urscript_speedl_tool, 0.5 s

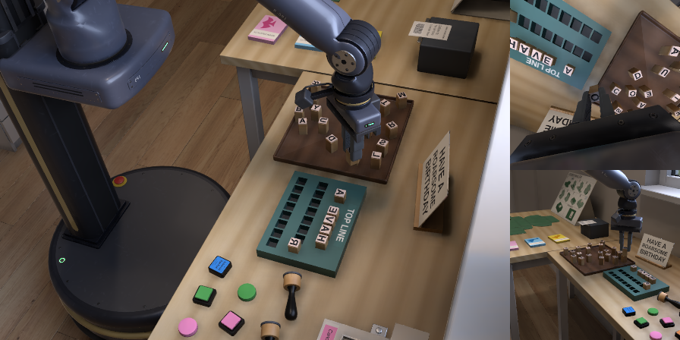R 102 779 787, 1 100 0, -38 0 93, 17. Base. Camera 869, -7 72 69, 99 10 0

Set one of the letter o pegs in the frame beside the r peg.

speedl(in_tool([0.228, -0.127, 0.000, 0.00, 0.00, -1.11]), a=5)
rq_move(255)
set_base([0.000, 0.000, 0.000])
